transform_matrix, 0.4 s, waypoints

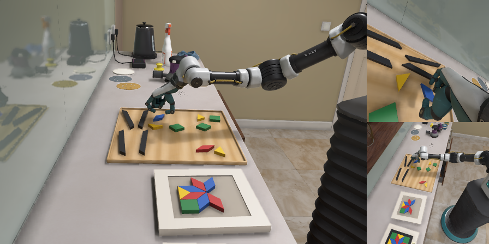R 459 -669 36, 0 1 -100, 69 -72 0, 23, tips 16 20 106, 16 73 108, 6 44 74, -10 41 66, -21 39 59. Base. Camera 1147 436 548, -54 -75 -38, -82 57 6
matrix: 0.721 0.693 0.002 0.459 0.693 -0.721 0.006 -0.669 0.006 -0.002 -1.000 0.036; gripper: 0.023; thumb: 0.016 0.020 0.106; index: 0.016 0.073 0.108; middle: 0.006 0.044 0.074; ring: -0.010 0.041 0.066; little: -0.021 0.039 0.059
base: 0.000 0.000 0.000

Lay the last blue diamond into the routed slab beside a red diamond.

matrix: 0.705 0.709 -0.003 0.453 0.709 -0.705 -0.003 -0.691 -0.005 0.000 -1.000 0.022; index: 0.016 0.073 0.107
